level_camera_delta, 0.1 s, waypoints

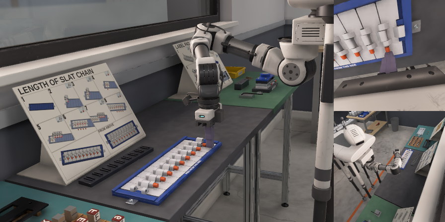R 114 450 1171, 1 100 0, 47 0 88, 0. Base. Camera 477, -1 28 96, 100 5 0

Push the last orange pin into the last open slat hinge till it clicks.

R498500502500500500501 B500500500
